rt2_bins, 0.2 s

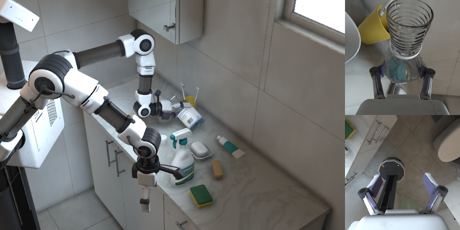R 564 -247 330, 0 0 -100, 0 -100 0, 96. L 558 531 116, 83 49 -27, 43 -25 87, 69. Camera 802 -1183 1346, -14 80 -59, 99 17 0

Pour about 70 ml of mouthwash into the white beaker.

0 128 128 128 128 128 128 0 127 128 128 133 134 128 101
